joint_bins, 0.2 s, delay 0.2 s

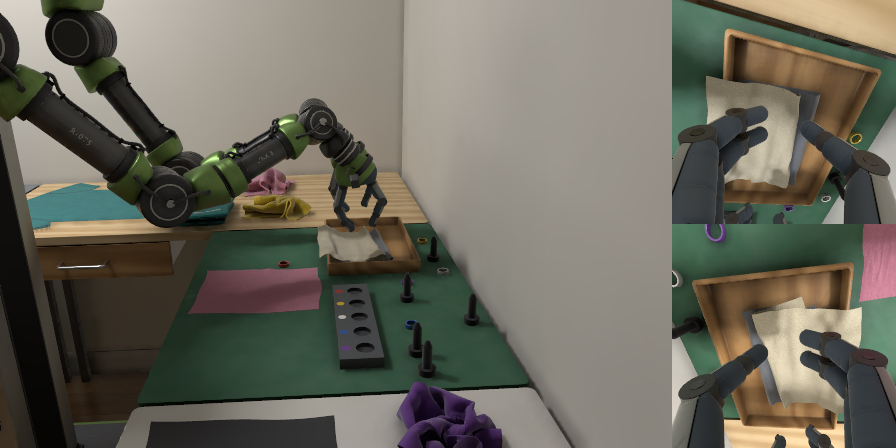R joints -27 36 77 -20 -72 -154, 693 42 97, 10 0 -100, -100 1 -10, 30, tips 0 -24 145, 12 23 147, -12 23 147. L joints -4 26 93 -8 -74 -169, 690 195 94, 10 0 -100, 99 13 10, 31, tips 0 25 145, 12 -24 146, -12 -23 147. Torso joints 554. Base. Camera 589 -1149 509, 4 94 -33, 100 -5 -2

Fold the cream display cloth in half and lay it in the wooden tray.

120 108 150 110 140 138 61 128 128 128 128 128 128 128 128 128 127 106 150 124 148 134 62 128 128 128 128 128 128 128 128 128 128 128 128 128
